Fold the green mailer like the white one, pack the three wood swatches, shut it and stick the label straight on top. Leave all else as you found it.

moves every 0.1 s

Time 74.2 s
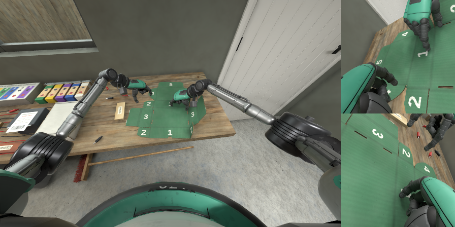C551 R511626363503600509405500532052t515502624i515595625m506544572r490541564l479540558e585567289 L461615371508599506418510444051t515498624i515408625m506456574r490460566l479461560e413577278 E501550

L493534512
L498532511
L499528508
L500522506
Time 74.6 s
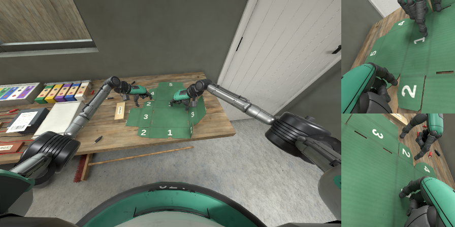C551 R511626363503600509405500532052t515502624i515595625m506544572r490541564l479540558e585567289 L460625375509599506418511444052t516499624i515408625m506456574r490460566l479461560e417578280 E501550

L499517504
L499520501
L499522501
L498523500t497497500
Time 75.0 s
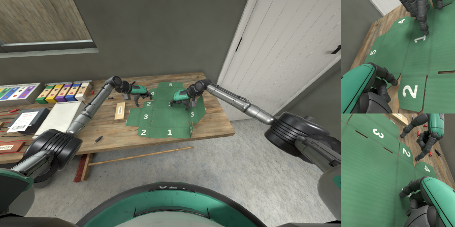C551 R511626364504599509405501532051t514503624i514596624m506544572r490541564l479540558e584567290 L460626376507600506418509443053t517501624i515408625m506456574r490460566l479461560e418578282 E501550

hold
Lt496495501
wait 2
Lt495495501
hold
Lt495494501
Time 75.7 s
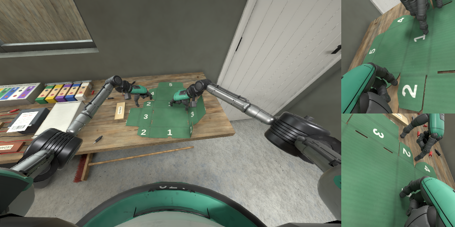C551 R511626364504599509405501532051t514503624i514596624m506544572r490541564l479540558e584567290 L460626376505600505418507443053t517500624i515408625m506456574r490460566l479461560e418577282 E501550

hold
Lt494494501
hold
Lt494493500
Lt494493500
hold
L502517502t493492500
L512508506
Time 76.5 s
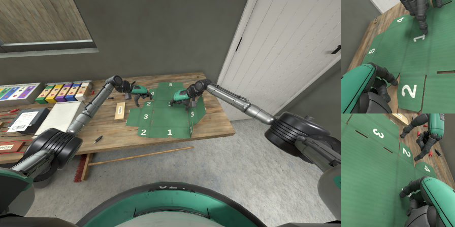C551 R511626364504599509405501532051t514503624i514596624m506544572r490541564l479540558e584567290 L461626376505600504418506443054t515501624i515408625m506456574r490460566l479461560e419577282 E501550

L518502509
L517501508t496490501
L512501504t500493501
L509502501t502496501
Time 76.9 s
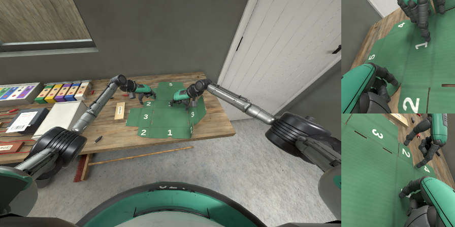C551 R511626363503600509405500532052t515502624i515595625m506544572r490541564l479540558e585567289 L467625377507600506418509444046t509493624i515408625m506456574r490460566l479461560e421577283 E501550

L507500501502500495500t503498501
L503497501504500488500t505499501
L498494501506500483500t506499500
L496493500507501481500t507500500
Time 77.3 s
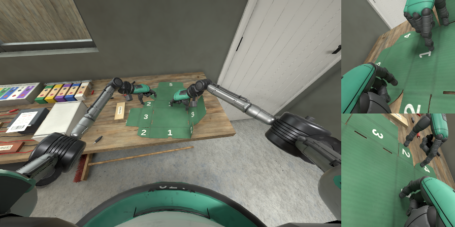C551 R511626363503600509405500532052t515502624i515595625m506544572r490541564l479540558e585567289 L468623376523597512421526445048t510495625i515408625m506456574r490460566l479461560e421580279 E501550

L496491500507502480500t508500500
L497490499507502480500t508499500
L498489499507502481500t508498500
L499488499507503481500t507497501
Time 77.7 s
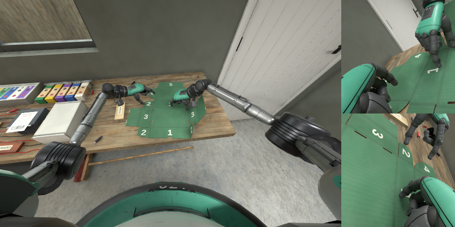C551 R511626363503600509405500532052t515502624i515595625m506544572r490541564l479540558e585567289 L467618375548585520429551452049t518496624i515408625m506456574r490460566l479461560e421584275 E501550

L500487500505503485500t499501500
L505488501502502491500t497502500
L508490502
L510495502500500500500t498501500
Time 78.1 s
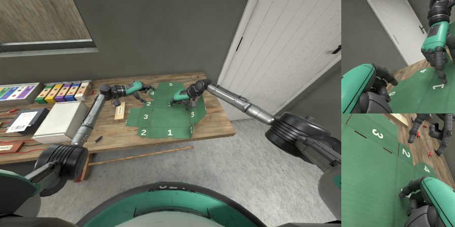C551 R511626363503600509405500532052t515502624i515595625m506544572r490541564l479540558e585567289 L469612375558579522434561455050t516497624i515408625m506456574r490460566l479461560e423585274 E501550

L511499503499499504500
L512501504496498510500
L515500506493497516500
L520498506492497518500
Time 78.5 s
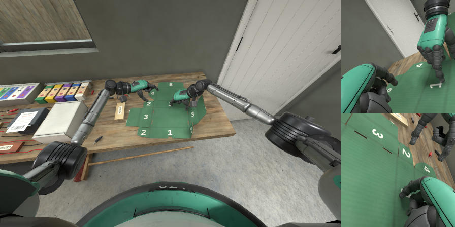C551 R511626363503600509405500532052t515502624i515595625m506544572r490541564l479540558e585567289 L474612376544588519427547450051t515498624i515408625m506456574r490460566l479461560e422584275 E501550

L525498505492498519500
L528501505493498519500
L526504505494497516500
L519505506495494510500
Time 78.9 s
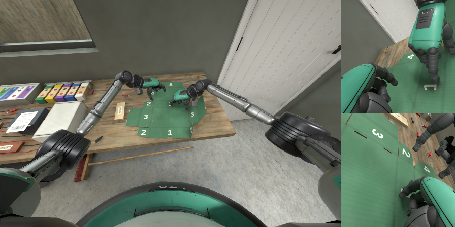C551 R511626363503600509405500532052t515502624i515595625m506544572r490541564l479540558e585567289 L484612376522597511421524444051t515498624i515408625m506456574r490460566l479461560e424580282 E501550

L512506506496491506500
L510506506496489504500
L510507505496489504500
L508508506497490504500
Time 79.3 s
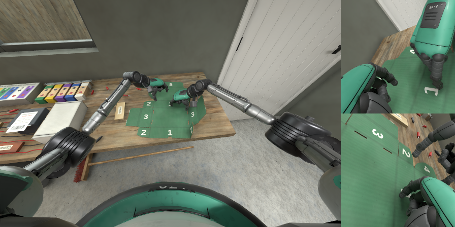C551 R511626363503600509405500532052t515502624i515595625m506544572r490541564l479540558e585567289 L488614378514599509429516432051t515498624i515408625m506456574r490460566l479461560e427579283 E501550

L507509506498490504500
L507509506499489504500
L507511505499488504500
L507515505499486503500
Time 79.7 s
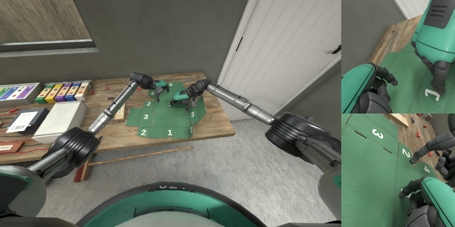C551 R511626363503600509405500532052t515502624i515595625m506544572r490541564l479540558e585567289 L490617379508599509438512422051t515498624i515408625m506456574r490460566l479461560e431580284 E501550

L506517505499486502500
L505514504
L504509503
hold
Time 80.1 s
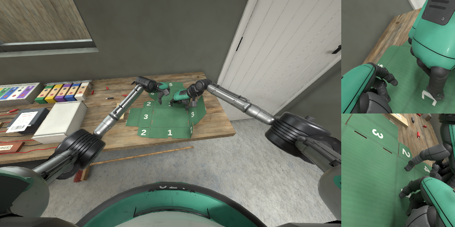C551 R511626363503600509405500532052t515502624i515595625m506544572r490541564l479540558e585567289 L492622379506599509448511415051t515498624i515408625m506456574r490460566l479461560e434582283 E501550

L498498502500503500500
L494488501500510500500e488493505
L492484500500514500500e484490506
L492487499500515500500
